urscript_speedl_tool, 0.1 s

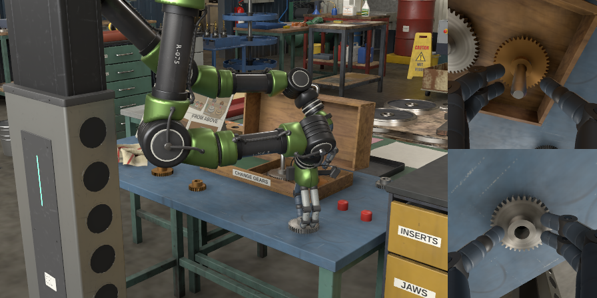R 190 572 1319, 1 100 -2, 18 -2 -98, 41, tips 0 -29 145, 12 29 146, -12 28 147. L 258 520 1594, -1 100 1, 84 1 -54, 40, tips 0 29 145, 12 -28 146, -12 -28 147. Base. Camera 600, 0 29 96, 100 1 0

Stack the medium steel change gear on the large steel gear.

speedl(in_tool([0.000, 0.000, 0.000, 0.00, 0.00, 0.00]), a=5) # right
rq_move(173) # right
set_thumb([0.000, 0.000, 0.000]) # right
set_index([0.000, 0.000, 0.000]) # right
set_middle([0.000, 0.000, 0.000]) # right
speedl(in_tool([-0.041, -0.151, -0.139, 0.00, 0.00, 0.00]), a=5) # left
rq_move(172) # left
set_thumb([0.000, 0.000, 0.000]) # left
set_index([0.000, 0.000, 0.000]) # left
set_middle([0.000, 0.000, 0.000]) # left
set_base([0.000, 0.000, 0.00])
